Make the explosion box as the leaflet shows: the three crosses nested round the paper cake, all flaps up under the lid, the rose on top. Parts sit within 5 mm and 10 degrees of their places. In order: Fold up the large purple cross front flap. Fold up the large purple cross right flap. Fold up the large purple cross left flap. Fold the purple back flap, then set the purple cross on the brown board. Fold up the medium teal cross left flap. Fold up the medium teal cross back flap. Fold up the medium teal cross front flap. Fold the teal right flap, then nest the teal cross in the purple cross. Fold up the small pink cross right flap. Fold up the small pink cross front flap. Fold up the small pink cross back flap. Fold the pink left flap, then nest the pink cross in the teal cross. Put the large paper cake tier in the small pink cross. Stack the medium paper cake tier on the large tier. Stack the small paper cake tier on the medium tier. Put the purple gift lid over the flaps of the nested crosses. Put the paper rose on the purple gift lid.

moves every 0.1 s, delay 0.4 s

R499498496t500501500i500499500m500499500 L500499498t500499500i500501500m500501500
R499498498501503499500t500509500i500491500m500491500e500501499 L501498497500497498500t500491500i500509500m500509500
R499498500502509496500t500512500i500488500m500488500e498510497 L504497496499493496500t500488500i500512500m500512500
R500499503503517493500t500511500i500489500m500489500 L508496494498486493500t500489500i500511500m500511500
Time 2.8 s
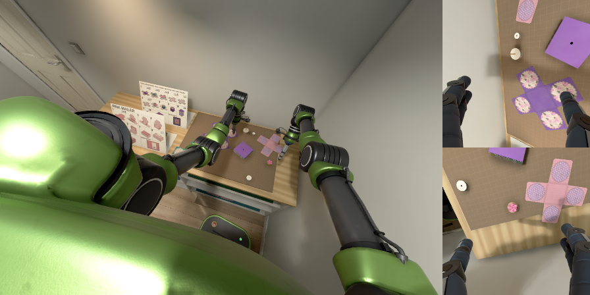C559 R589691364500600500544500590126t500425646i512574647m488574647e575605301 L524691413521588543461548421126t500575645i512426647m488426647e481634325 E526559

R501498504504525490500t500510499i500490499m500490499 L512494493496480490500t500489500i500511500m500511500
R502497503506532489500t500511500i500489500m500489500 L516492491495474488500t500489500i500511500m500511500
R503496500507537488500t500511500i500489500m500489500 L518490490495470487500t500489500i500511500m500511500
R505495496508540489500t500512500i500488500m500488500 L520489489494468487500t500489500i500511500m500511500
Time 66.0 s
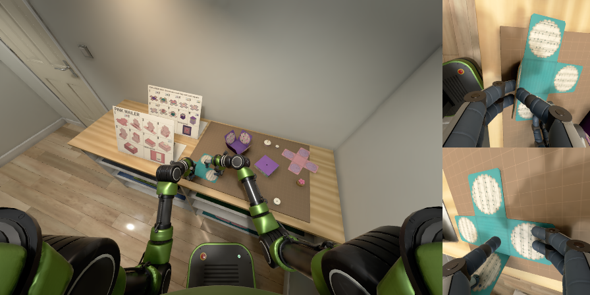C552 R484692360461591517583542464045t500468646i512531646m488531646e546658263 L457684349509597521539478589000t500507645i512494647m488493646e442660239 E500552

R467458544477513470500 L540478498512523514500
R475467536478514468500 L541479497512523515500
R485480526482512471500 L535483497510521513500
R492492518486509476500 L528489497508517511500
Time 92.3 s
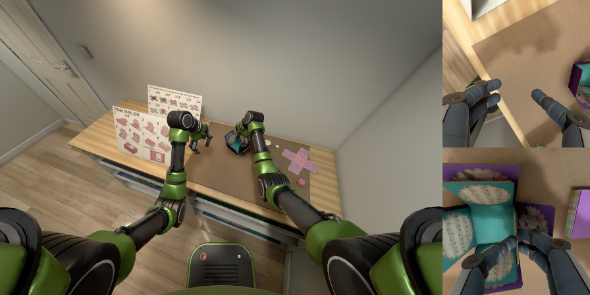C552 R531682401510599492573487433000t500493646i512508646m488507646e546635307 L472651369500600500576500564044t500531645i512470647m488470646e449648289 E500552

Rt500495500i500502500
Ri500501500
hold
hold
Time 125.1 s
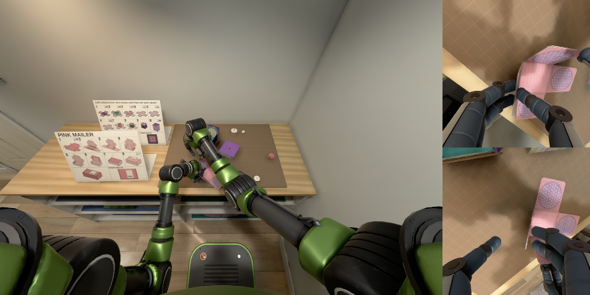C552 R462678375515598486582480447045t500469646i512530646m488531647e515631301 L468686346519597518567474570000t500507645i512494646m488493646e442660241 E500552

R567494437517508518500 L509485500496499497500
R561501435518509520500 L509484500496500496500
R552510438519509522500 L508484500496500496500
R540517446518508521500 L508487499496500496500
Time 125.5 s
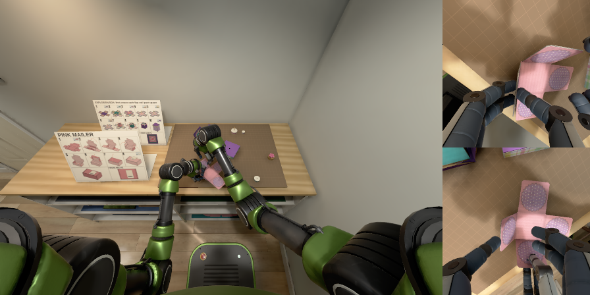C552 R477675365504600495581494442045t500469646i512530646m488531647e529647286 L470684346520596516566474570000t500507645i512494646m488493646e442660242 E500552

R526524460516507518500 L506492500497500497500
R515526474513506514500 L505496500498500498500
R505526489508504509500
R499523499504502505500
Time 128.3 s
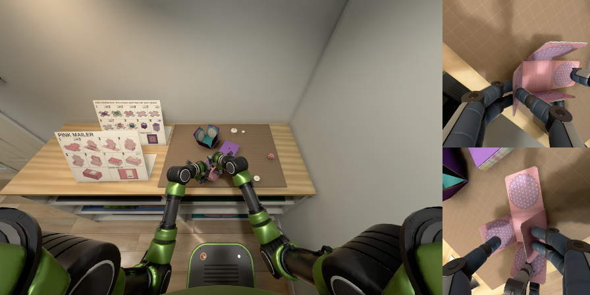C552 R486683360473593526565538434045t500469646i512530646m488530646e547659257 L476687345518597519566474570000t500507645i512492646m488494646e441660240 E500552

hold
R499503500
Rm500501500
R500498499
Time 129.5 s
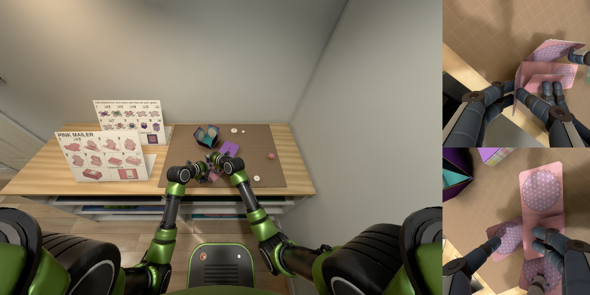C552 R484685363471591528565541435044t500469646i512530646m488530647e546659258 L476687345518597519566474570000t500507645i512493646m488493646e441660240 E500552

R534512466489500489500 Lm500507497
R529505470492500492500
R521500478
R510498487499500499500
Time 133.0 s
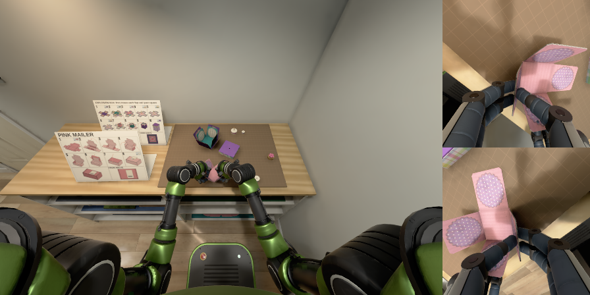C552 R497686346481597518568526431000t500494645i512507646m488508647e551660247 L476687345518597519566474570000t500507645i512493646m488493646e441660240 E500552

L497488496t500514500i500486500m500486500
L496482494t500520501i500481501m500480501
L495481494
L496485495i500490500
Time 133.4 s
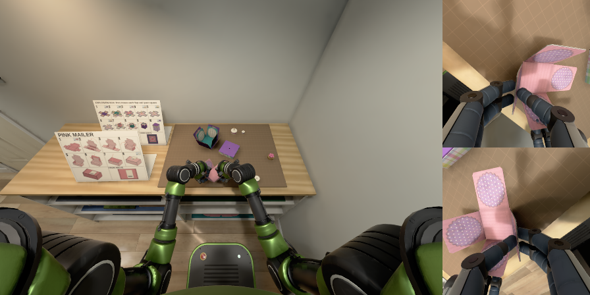C552 R497686346481597518568526431000t500494645i512507646m488508646e551660247 L476686345518597519566474570003t500510645i512490646m488490646e441660240 E500552

hold
hold
hold
R500496498502498499500 L512491515497500502500
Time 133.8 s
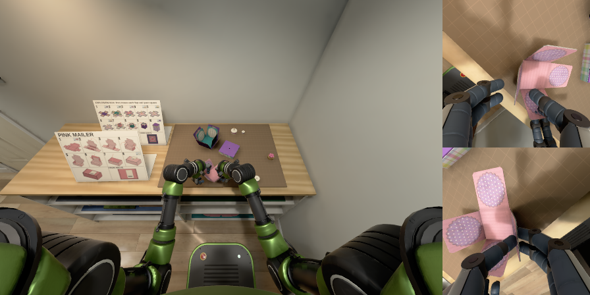C552 R497686346481597518568526431000t500494645i512508646m488508646e551660247 L474680344518597519566474570040t500529646i512473647m488472647e441660240 E500552

R500492498505495498500 L524484531493499505500
R499488498508492496500 L535477548488499508500
R499485499510489494500 L539478555484498511500
R499483498511488492500 L538483554482497512500
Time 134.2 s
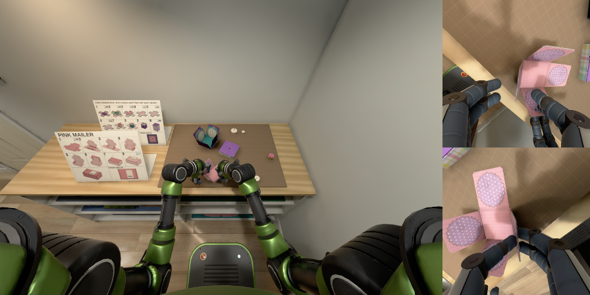C552 R497686346481597518568526431000t500494645i512508646m488508646e551660247 L474679343518597519566474570044t500531646i512470646m488470647e442660240 E500552

R499482496512487491500 L534491549481497514500
R499484495512487491500 L530500542481497514500
R499486496511487492500 L526506536482497513500
R499491497509489493500 L522510529485497511500
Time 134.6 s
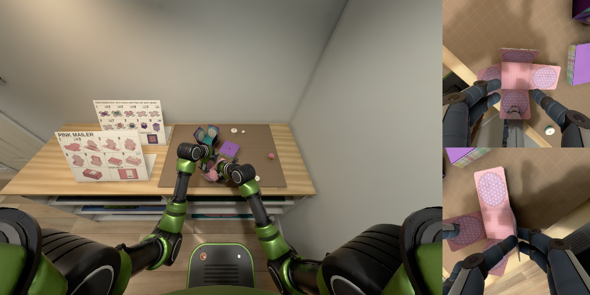C552 R497682345484596525576528441000t500494645i512508646m488508646e552660246 L485673359509600505567491574044t500531646i512470646m488470647e447658264 E500552

R499494498507491494500 L518513522489498509500
R500498498505495496500 L511516513492499506500
L505518504495500504500
L498516494
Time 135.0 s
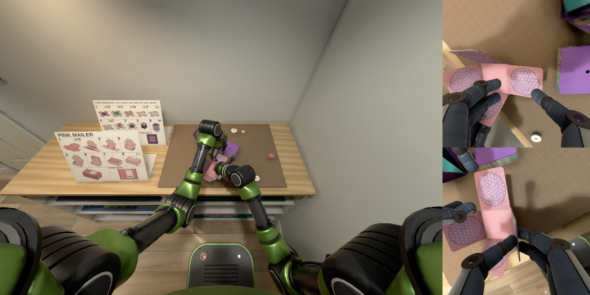C552 R497677345489593536586527456000t500494645i512508646m488508646e552660244 L494673373493598482563518575044t500531646i512470646m488470647e458646290 E500552

R499499499 L494512488
L491507484
L491503484
R500502501497500501500t500509496m500490496 L493501486
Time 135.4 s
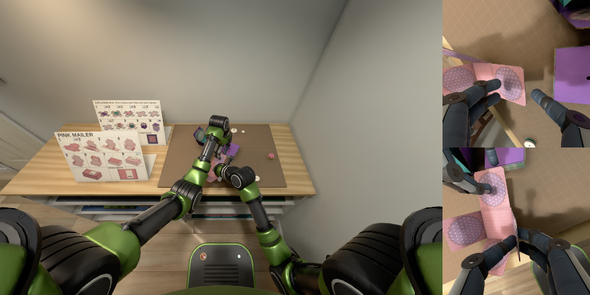C552 R497676344491591540590525463000t500494645i512508646m488508646e553660243 L498679377486595472561530573044t500531646i512470646m488470647e464638300 E500552

R502505502494500503500 L495500490
R503510505490500505500 L495503494498500501500
R504514508486500507500 L493508497
R505518510483500509500 L490512498
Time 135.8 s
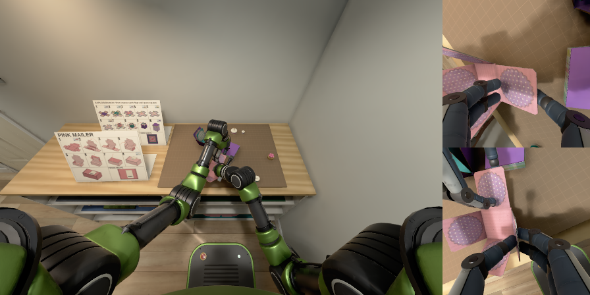C552 R497676344491591540590525463000t500494645i512507646m488508646e553660243 L495681372486595473561530573044t500531646i512470646m488470647e462642296 E500552

R505519510482500509500 L487513496500500500500t500500499
R505516508485500508500 L483509493502500499500
R504512506489500506500 L481503489504500498500
R502507503493500504500 L482496484505500497500
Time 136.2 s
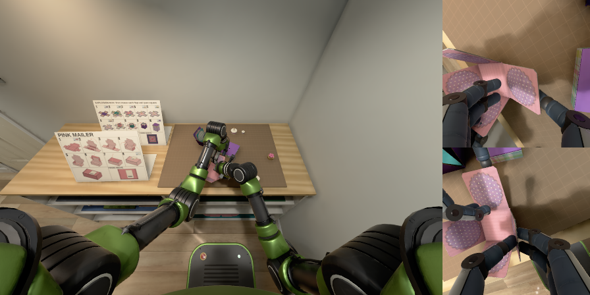C552 R497680346486595529588525460000t500494645i512507646m488508647e551660246 L493683371485595471561532573045t500531646i512470646m488470647e461643295 E500552

L484492479504500498500
L486491476
L487493474
L487498474t500500501
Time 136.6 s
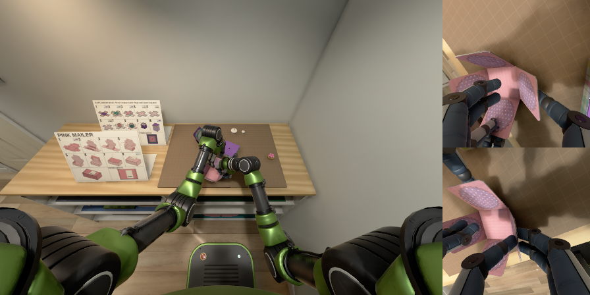C552 R499685349477596513586526456000t500494645i512507646m488508647e550660253 L488686368486595473561529574045t500532645i512470646m488470647e458646291 E500552

L487502474498500501500
L488507476496500502500
L489510478493500503500
L491514481491500504500
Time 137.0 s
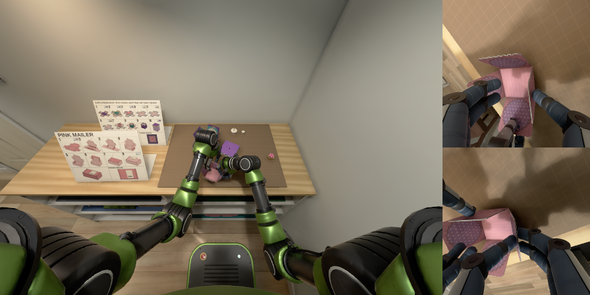C552 R499686349476596510586526455000t500494645i512507646m488508647e549660255 L483683361488596476561526575045t500532645i512470646m488470647e455651283 E500552

Ri500493497m500489495 L492516483490500505500
L494516487492500505500
L496513491494500504500
L498508495
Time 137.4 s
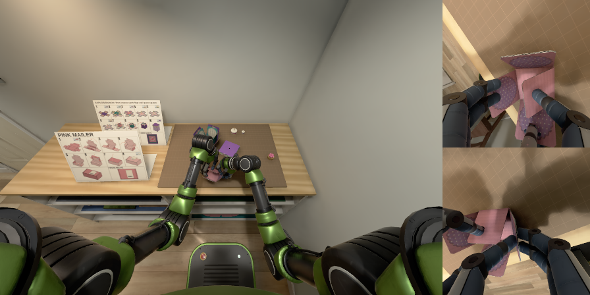C552 R499686349476596511586526455000t500494645i512507646m488508647e549660255 L479686353486595472561531573045t500532646i512470646m488470647e452654278 E500552

L499504497498500501500
hold
L499503497499500500500
L500496500502500499500
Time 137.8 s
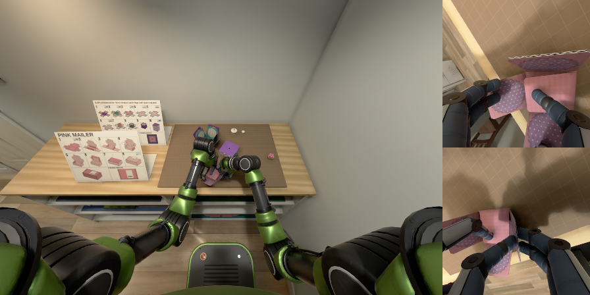C552 R499686349476596511586526455000t500494645i512507646m488508647e549660255 L478690349481591464559540570045t500532646i512470646m488470647e452654277 E500552

L502488504505500497500
L506481512509500495500
L510478519511500494500
L514482526509500495500
L518489531506500497500
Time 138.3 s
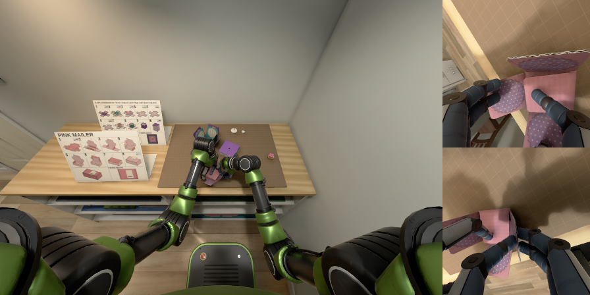C552 R499686349476596511586526455000t500494645i512507646m488508647e549660255 L478690349482592464559539570045t500532646i512470646m488470647e452654277 E500552

L526500536504500498500
L533508539504500498500
L532508538505500498500
L526503535505500498500
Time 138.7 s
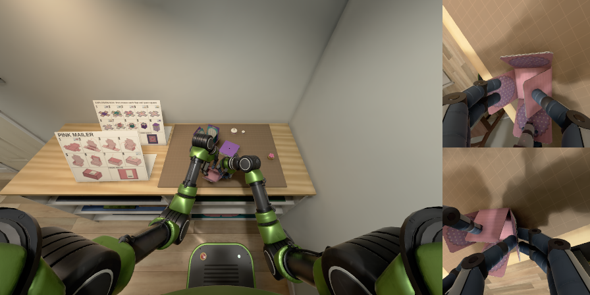C552 R499686349476596511586526455000t500494645i512507646m488507647e549660255 L481684356487596474561528574045t500532646i512470646m488470647e453653278 E500552

L517499526504500498500
L510495518
L506484513
L505474511
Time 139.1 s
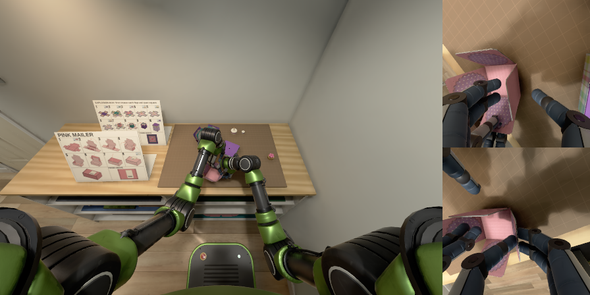C552 R499686349476596511586526455000t500494645i512507646m488507646e549660255 L491686369489597478562524575045t500532646i512470646m488470647e457648288 E500552

L504475507
L502485503
hold
hold
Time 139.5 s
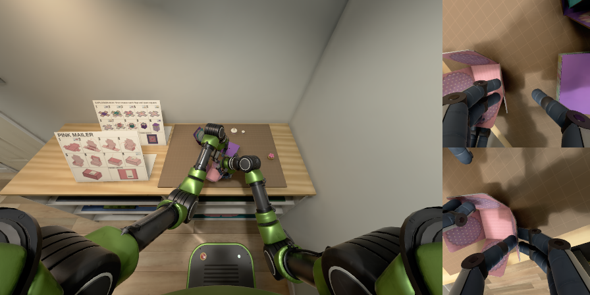C552 R499686349476596511586526455000t500494645i512507646m488507646e549660255 L495683376490598481562521576045t500532646i512470646m488470647e460644293 E500552

hold
hold
hold
L499500498
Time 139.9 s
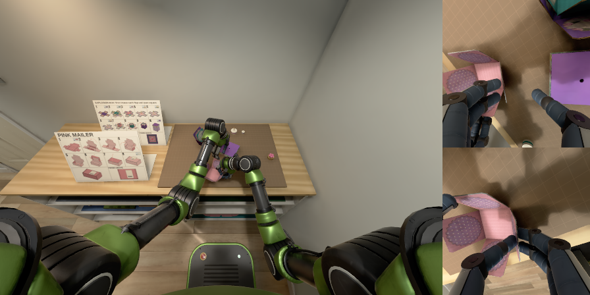C552 R499686349476596511586526455000t500494645i512507646m488507646e549660255 L496678378491598481562521576045t500532646i512470646m488470647e461642296 E500552

R499500499
Rt500508496m500488494
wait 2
R499484509 L483478487502501499500
R499467520 L466456475503503498500
R498452530501499501500 L451435463505505497500
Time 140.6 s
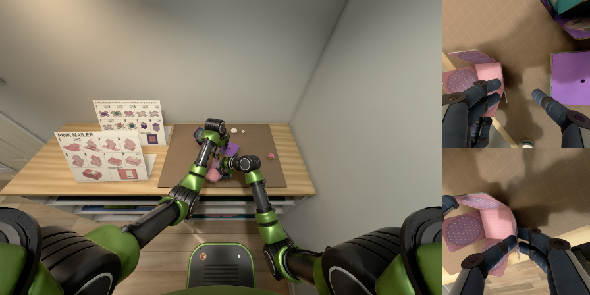C552 R499686349476596511586526455000t500493645i512507646m488507646e549660255 L496678378491598481562521576045t500532646i512470646m488470647e461642296 E500552

R496447532i500493498m500490496 L446428458506507496500
R496446533501499501500 L452435459507508495500
R496447534501499501500 L462448461507509495500
R498453539501498502500 L475469463507509496500
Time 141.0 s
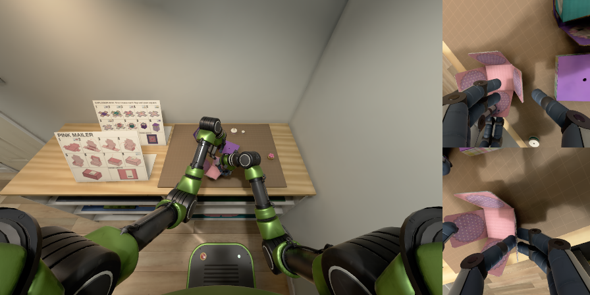C552 R498680353476596511586526455000t500493645i512507646m488506646e548659258 L489670373492598484564518575045t500532646i512470646m488470647e458644294 E500552

R501461545 L484487464507508497500
R504472548 L490502466506507497500
R505481545 L493509470504505498500
R504489531 L496509480502503498500
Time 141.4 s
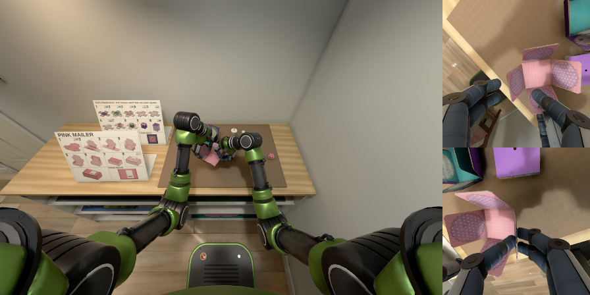C552 R498662364474596511586528457000t500493645i512508647m488506646e545655274 L475650361497600493571507570045t500532646i512470646m488470647e452649288 E500552

L498505489
L500501496
hold
hold
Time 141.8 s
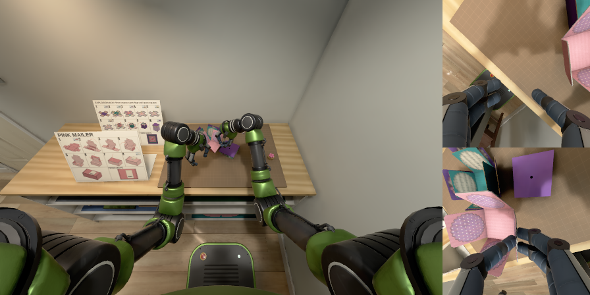C552 R498653380473596511586529458000t500493645i512507647m488506646e543647291 L471650350499600500576500565045t500532646i512470646m488470647e448654278 E500552

hold
B503501500
B513504500
B526508500
Ri500492497m500491496 B537512500
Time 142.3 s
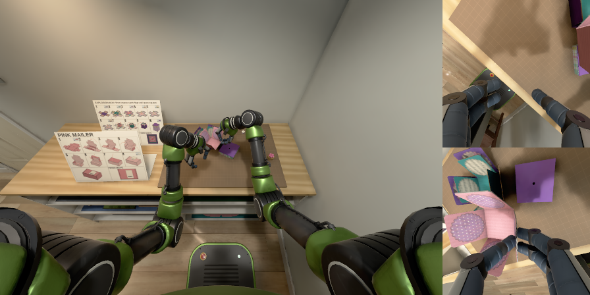C552 R499652382473596511586529458000t500493645i512507647m488506646e543645294 L471651348500600500577500564045t500532646i512470646m488470647e447655275 E500552

B545515501
B547516501
B544515500
B536512500
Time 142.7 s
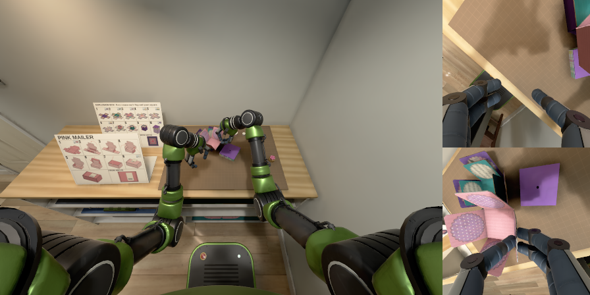C552 R498652384473595512586530458000t500493645i512507647m488506646e543646295 L471650350500600501577499564045t500532646i512470646m488470647e447655276 E500552

B525509500
B511504500
hold
hold
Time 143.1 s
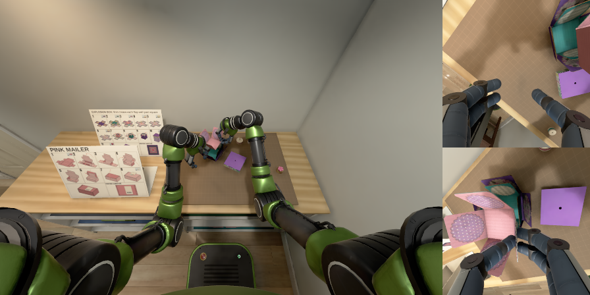C552 R499653382473596511586529458000t500493645i512507647m488506646e544645290 L471651348500600500576500564045t500532646i512470646m488470647e449655271 E500552

R502493497 L502498497 B501500500
R501491500 L502500500
R501496501 L502500502
R501504499500499500500 L502499500
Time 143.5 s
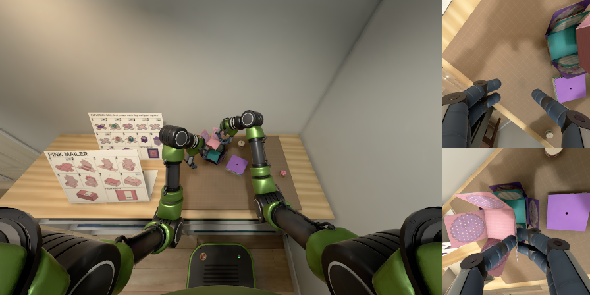C552 R499652381473596511586529458000t500493645i512507647m488506646e543646293 L471651348500600500577500564045t500532646i512470646m488470647e447655274 E500552

hold
hold
Rt500509497i500492496 L501499497
R500500499
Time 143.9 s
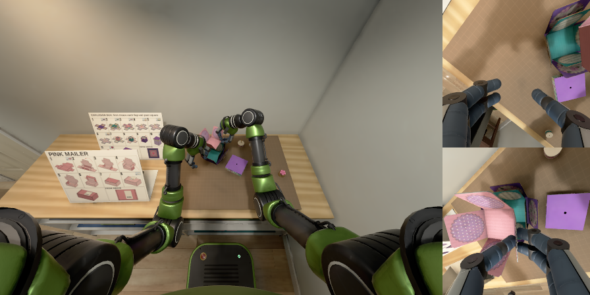C552 R499651382473596511586529458000t500493645i512507647m488506646e543645294 L471651348500600500576500564045t500532646i512470646m488470647e447655275 E500552

hold
hold
R497513502503499499500
R495526503504497499500
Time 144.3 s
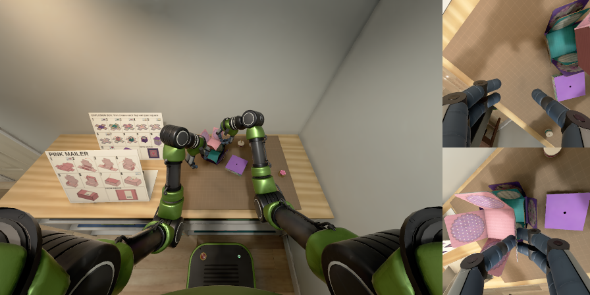C552 R499652382473596512586530459000t500493646i512507646m488506646e543646294 L472650348500600500576500564045t500532646i512470646m488470647e447655276 E500552

R495535503504497498500
R496534502501498497500
R497531502499500495500
R495528502497500492500
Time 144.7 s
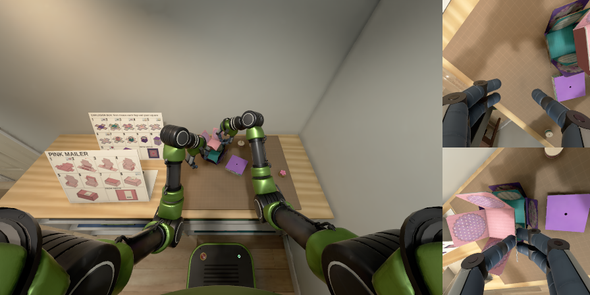C552 R499654382473596513587530460000t500493646i512507646m488506646e543646293 L472651348500600500577500564045t500532646i512470646m488470647e447655275 E500552

R490527505492500483500
R484525507488500475500
R481524508486500471500
R481522507487500472500
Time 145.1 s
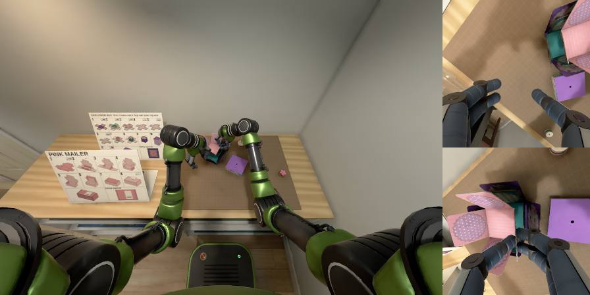C552 R497666383477596513589526462000t500493646i512507646m488506646e543648290 L472650348500600500577500564045t500532646i512470646m488470647e447655275 E500552

R487520504491500480500
R494518501
R499516499499500496500
R501514499
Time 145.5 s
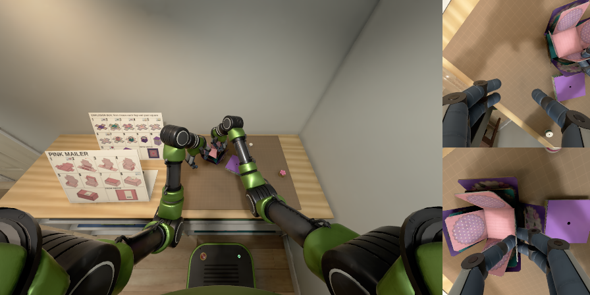C552 R493675386503600500592497461000t500493646i512507646m488506646e535642298 L472650348500600500577500564045t500532646i512470646m488470647e447655275 E500552

R501511499
R500509499
hold
hold
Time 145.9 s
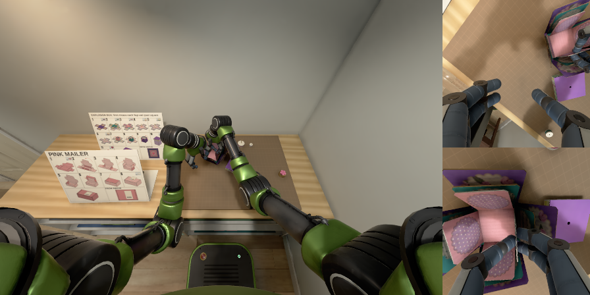C552 R491681386517598493590482461000t500493646i512507646m488506646e529635303 L472650348500600500577500564045t500532646i512470646m488470647e448655275 E500552

hold
R501500499
hold
hold
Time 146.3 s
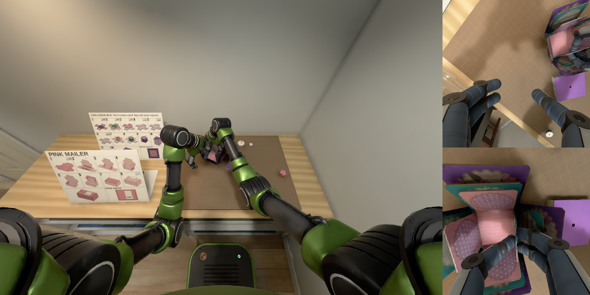C552 R491684386517598494590482461000t500493646i512507646m488506646e529636303 L472651348500600500577500564045t500532646i512470646m488470647e448655275 E500552

R501500498501500502500
R502500496502500504500
R503501496502500505500m500492496
R504502496502500505500t500507497i500494497m500494497
Rt500502499i500498499m500498499
Rt500499500i500501500m500501500
R501502498t500498500i500502500m500502500
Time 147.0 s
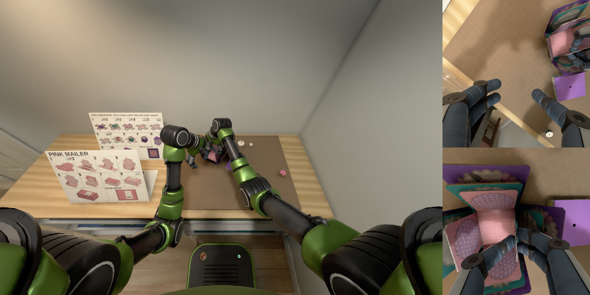C552 R491684386515599495591484461000t500493646i512507646m488506646e530637302 L472651348500600500577500564045t500532646i512470646m488470647e448655275 E500552

Rt500497500i500503500m500503500
Rt500496500i500504500m500504500
Rt500494499i500505500m500506500
Ri500503500
